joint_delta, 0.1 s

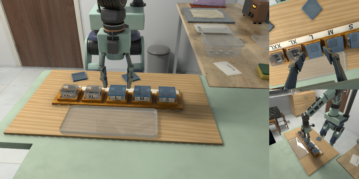R joints -37 46 -41 101 39 48 -20, 533 58 90, 1 0 -100, 6 100 0, 70. Torso joints 395. Base. Camera 1174 122 492, -83 0 -56, 0 100 0

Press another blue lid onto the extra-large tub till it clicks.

R469455501566485471460500 T499 B500500500
